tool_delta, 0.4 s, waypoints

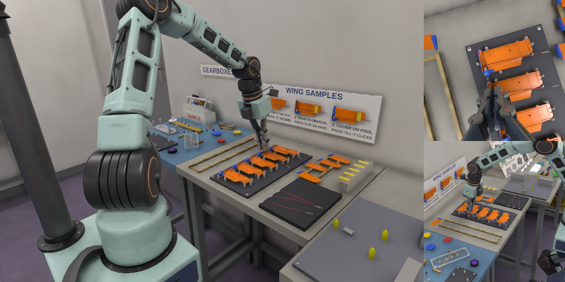R 154 381 860, 21 97 10, 63 -5 -78, 2. Base. Camera 423, -3 38 92, 100 7 0

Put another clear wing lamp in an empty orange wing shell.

R498497506500500500498 B500500500
